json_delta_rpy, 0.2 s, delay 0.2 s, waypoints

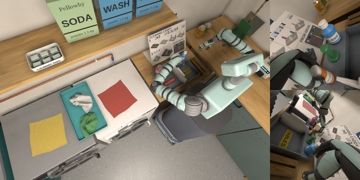R 370 -330 192, 0 0 -100, 50 86 0, 48, tips 12 9 104, 17 69 105, 4 70 106. L 467 -70 105, 1 -1 -100, -71 71 -1, 24, tips 12 -19 104, 18 -56 105, 4 -56 105. Base. Camera 71 708 1234, 29 -26 -92, -58 -81 4

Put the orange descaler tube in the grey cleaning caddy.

{"right": {"position": {"x": 0.4, "y": -0.1, "z": -0.2}, "rotation": {"roll": -0.1, "pitch": 0.1, "yaw": 0.2}, "grip": 0.61, "thumb": {"thumb_x": -0.3, "thumb_y": -0.8, "thumb_z": 0.7}, "index": {"index_x": 0.1, "index_y": 0.2, "index_z": 0.0}, "middle": {"middle_x": 0.0, "middle_y": -0.1, "middle_z": 0.0}}, "left": {"position": {"x": 0.2, "y": -0.1, "z": -0.3}, "grip": 0.34, "thumb": {"thumb_x": 0.1, "thumb_y": 2.6, "thumb_z": 0.1}, "index": {"index_x": -0.1, "index_y": -1.3, "index_z": 0.0}, "middle": {"middle_x": -0.1, "middle_y": -2.3, "middle_z": 0.0}}, "base": {"forward": 0.1, "left": 0.0, "turn_left": 0.0}}
